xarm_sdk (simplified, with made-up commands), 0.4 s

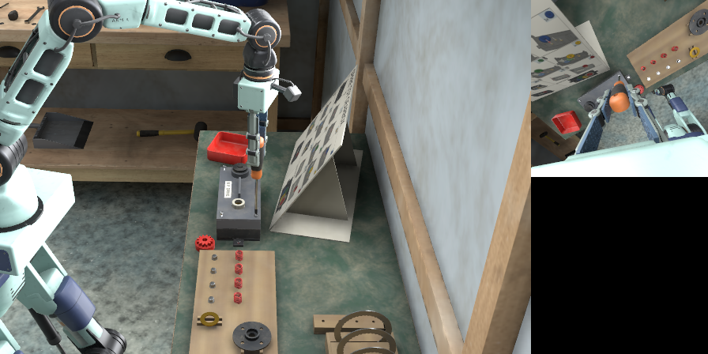R 520 217 241, -1 0 -100, -9 -100 0, 32. Base. Camera 799 -1054 1051, -16 81 -56, 98 22 3
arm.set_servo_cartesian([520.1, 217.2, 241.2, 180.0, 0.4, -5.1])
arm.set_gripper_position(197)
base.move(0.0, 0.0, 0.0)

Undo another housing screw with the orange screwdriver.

arm.set_servo_cartesian([521.7, 220.1, 241.8, 179.6, 0.1, -58.1])
arm.set_gripper_position(0)
base.move(-0.1, -0.2, 0.0)
